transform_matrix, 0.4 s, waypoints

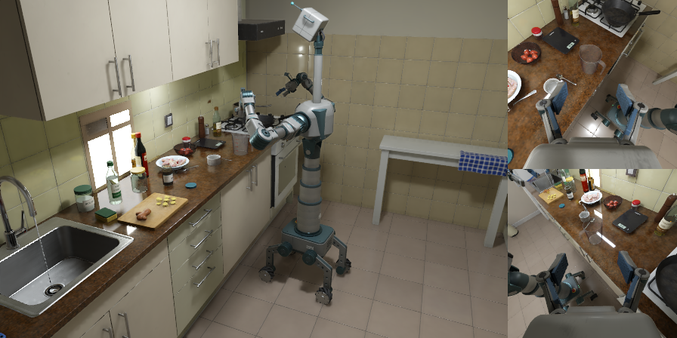R 381 -267 1254, 39 79 -48, 86 -50 -13, 83. L 358 247 1252, 49 -63 -61, -76 -65 6, 82. Base. Camera -918 2245 1892, 48 -79 -40, -86 -52 0
right matrix: 0.338 0.855 0.393 0.381 0.357 -0.503 0.787 -0.267 0.871 -0.126 -0.476 1.254; gripper: 0.083
left matrix: 0.430 -0.759 0.488 0.358 -0.431 -0.648 -0.629 0.247 0.793 0.060 -0.606 1.252; gripper: 0.082
base: 0.000 0.000 0.000

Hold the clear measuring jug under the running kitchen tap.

right matrix: 0.398 0.742 0.540 0.415 0.315 -0.663 0.679 -0.277 0.862 -0.101 -0.498 1.239; gripper: 0.004
left matrix: 0.346 -0.851 0.394 0.374 -0.512 -0.523 -0.681 0.214 0.786 0.034 -0.617 1.198; gripper: 0.028
